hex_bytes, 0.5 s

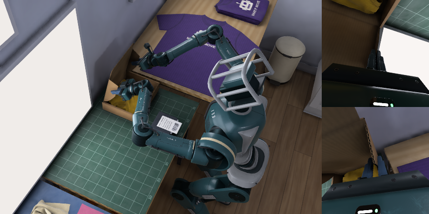R -64 1397 1382, -71 57 42, 52 2 85, 14. L -162 1396 1163, -79 54 29, -33 2 -94, 3. Base. Camera 1579, 5 79 61, 100 -6 0

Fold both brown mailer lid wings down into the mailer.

64B82E788816846801E119808247708404ED7DCF87800800800
